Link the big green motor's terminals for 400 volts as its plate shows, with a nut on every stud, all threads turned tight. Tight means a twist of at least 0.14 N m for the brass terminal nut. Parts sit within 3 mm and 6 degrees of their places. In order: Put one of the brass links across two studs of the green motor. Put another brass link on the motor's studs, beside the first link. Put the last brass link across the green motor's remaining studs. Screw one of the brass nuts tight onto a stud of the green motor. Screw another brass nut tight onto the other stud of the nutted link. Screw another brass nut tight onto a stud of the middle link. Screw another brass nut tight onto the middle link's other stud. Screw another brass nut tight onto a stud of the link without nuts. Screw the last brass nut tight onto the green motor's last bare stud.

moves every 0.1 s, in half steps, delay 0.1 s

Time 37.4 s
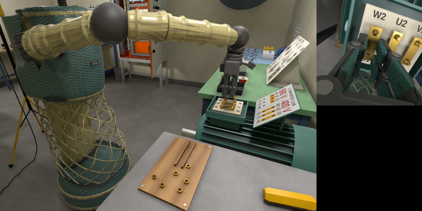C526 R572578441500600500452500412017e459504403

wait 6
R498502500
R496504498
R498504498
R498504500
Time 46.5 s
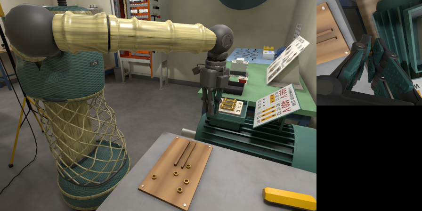C526 R541574401500600500587500550008e426506368

R562494581500424500500
R555498573500428498500
R545502561500432498500
R531510541500436500500
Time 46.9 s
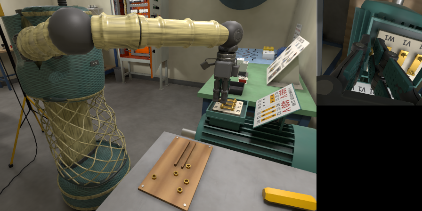C526 R555573418500600500545500589008e441508381

R520518524500444500500
R508520512500466500500
R500514502
R500508500
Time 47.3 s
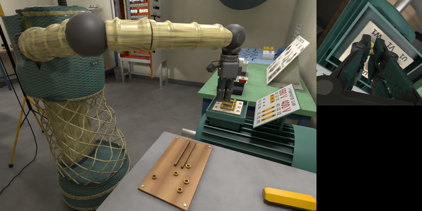C526 R560576425500600500507500600008e446510386

R500506500
hold
hold
hold
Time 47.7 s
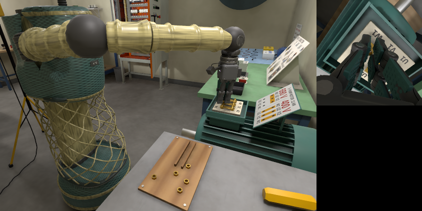C526 R560578425500600500506500600008e446511386

hold
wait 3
R500504500
R500506498
R500506498
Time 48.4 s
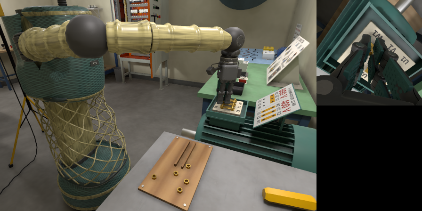C526 R560578425500600500507500600008e446511386

hold
R500504500
R500506500
R500506502
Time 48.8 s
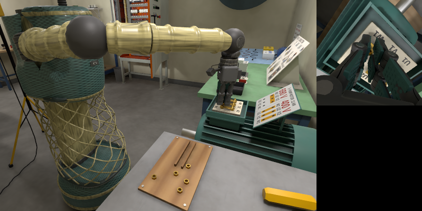C526 R560579424500600500507500600008e446512386

R500506502
R500508500
R500508500
hold
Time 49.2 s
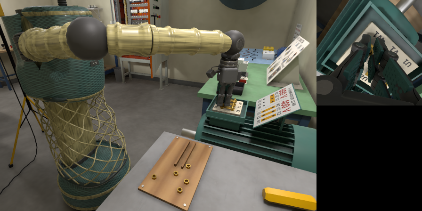C526 R560581424500600500507500600008e447512386

R500504500
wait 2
R500504500500542498500
R500504500500584498500
R500504500500598500500e502478506
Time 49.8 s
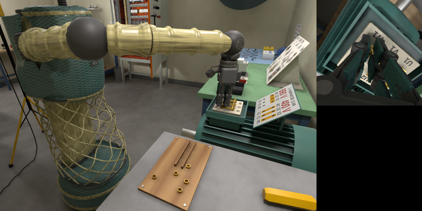C526 R560581424500600500519500598008e446512386

R500504500500600500500e502454512
R500504500500600500500
R500504500498600500500
R500504500498600500500
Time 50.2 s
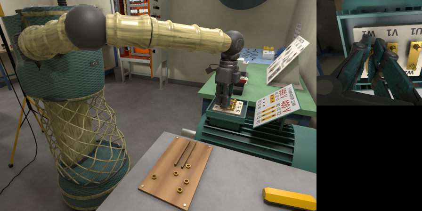C526 R560581424500600500586500550008e447504388

R500504500500600498500
R500504500500600498500
R500504500500602500500
R500504500500604500500
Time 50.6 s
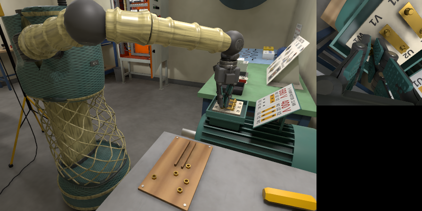C526 R560581425500600500597500477008e447501389

R500504500500606500500
R500504500500606500500e504472514
R500504500498606500500
R500504500498604500500
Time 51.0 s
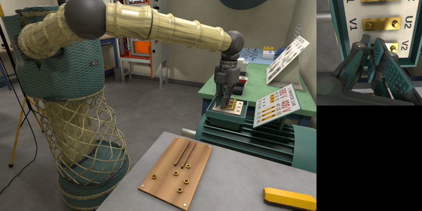C526 R560581425500600500551500414008e447496391

R500504500500604500500
R500502500500604500500
R500502500498604500500
R500502500498606498500
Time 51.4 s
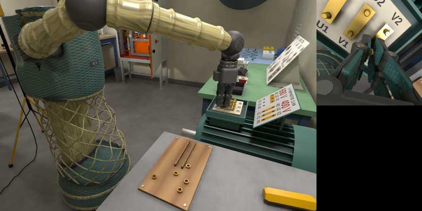C526 R560581425500600500475500403008e448491394

R500502500500606498500
R500502500500604500500
R500502500500602500500
R500502500500604500500
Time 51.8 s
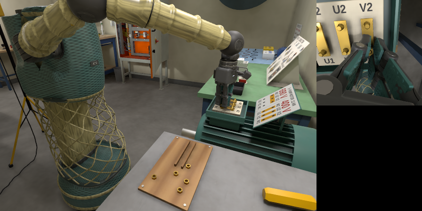C526 R560581425500600500413500452008e449486397

R500502500498602500500
R500502500498602500500
R500502500500594500500
R500502500500576500500
